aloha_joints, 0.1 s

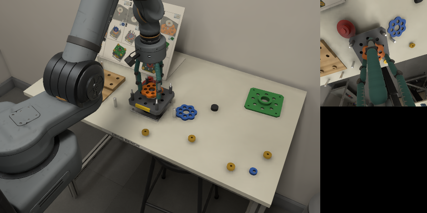R joints 15 -18 37 115 -13 33 -28, 553 -36 95, 0 -3 -100, 44 -90 3, 75. Torso joints 844. Base. Camera -146 -461 781, 63 36 -69, 49 -87 0
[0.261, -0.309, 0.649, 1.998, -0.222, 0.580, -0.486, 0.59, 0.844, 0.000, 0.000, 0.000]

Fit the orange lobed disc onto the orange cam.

[0.198, -0.298, 0.682, 2.009, -0.410, 0.555, -0.250, 0.54, 0.844, 0.000, 0.000, 0.000]
